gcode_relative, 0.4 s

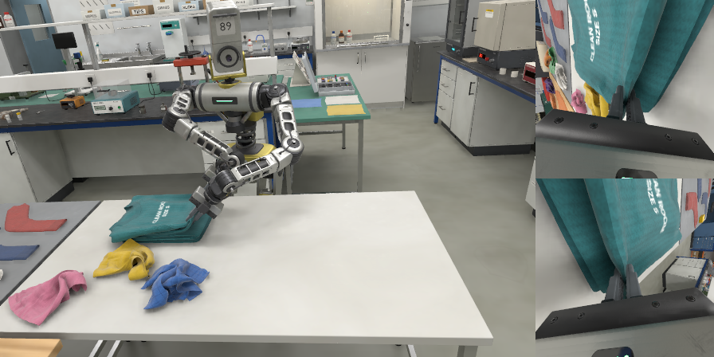R 385 -11 875, 17 -69 -70, 17 -68 71, 7. L 563 34 876, 17 -69 -70, -17 68 -71, 7. Base. Camera 1577 747 1571, -84 -34 -42, -33 94 -8

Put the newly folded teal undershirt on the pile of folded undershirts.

T1 G91 G1 X-1.2 Y5.2 Z-6.8 A-0.2 B-0.2 C0.0 S5.2
T2 G91 G1 X-1.4 Y5.0 Z-6.3 A-0.4 B-0.2 C0.2 S5.4
